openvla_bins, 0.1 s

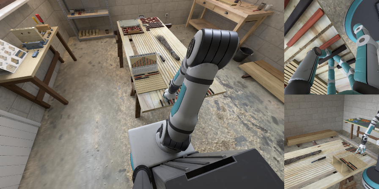R 240 45 892, 1 48 88, -97 22 -11, 11, tips 0 -15 146, 89 -28 145, 8 10 145, -8 10 144, -89 -29 145. Base. Head -15 56. Camera 1538, 0 -56 -83

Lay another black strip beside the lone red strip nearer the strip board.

129 129 129 128 128 128 0 128 128 128 128 128 128 128 128 128 128 128 128 128 128 128 128 128 128 128 128
